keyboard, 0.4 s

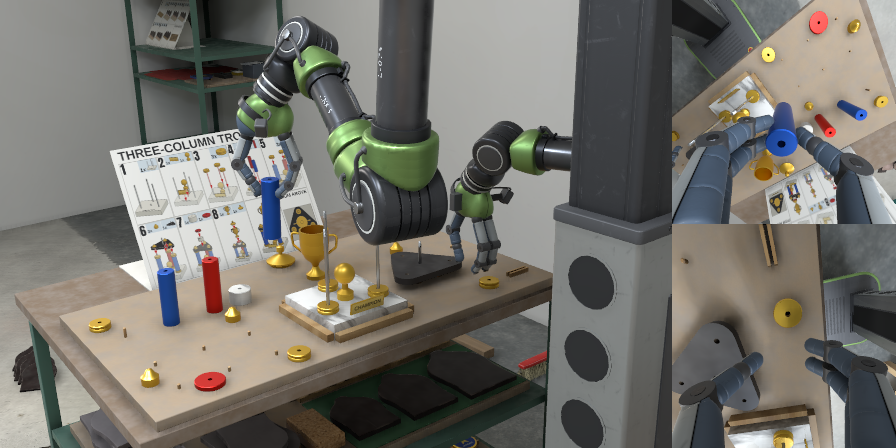R 226 561 1418, -3 100 -2, 48 -1 -88, 45, tips 0 -32 145, 12 31 146, -12 31 147. L -124 366 1278, -1 100 0, -100 -1 9, 20, tips 0 19 145, 12 -19 146, -12 -18 146. Base. Camera 638, -1 32 95, 100 4 0

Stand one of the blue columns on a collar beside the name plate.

R> d17 f17 w5 e1 L> d58 r8 w3 e6 x14
